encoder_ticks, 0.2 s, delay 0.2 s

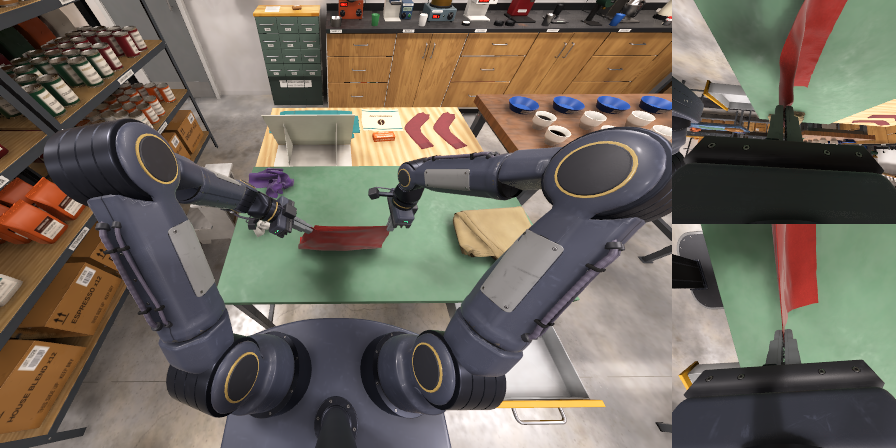R joints 1 29 9 106 -26 50 -67, 448 -174 999, 0 8 -100, 100 3 1, 2. L joints -12 36 -23 109 51 52 46, 441 89 996, 2 -71 -71, 100 3 0, 2. Torso joints 588. Base. Head 0 55. Camera 45 0 1591, 57 0 -82, 0 -100 0
2065,2383,2150,3249,1750,2614,1281,2,1912,2457,1790,3291,2630,2641,2577,2,588,0,0,2048,2048,2674

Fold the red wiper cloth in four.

2068,2372,2136,3339,1725,2539,1304,0,1941,2457,1811,3370,2669,2586,2491,2,588,0,0,2048,2048,2674
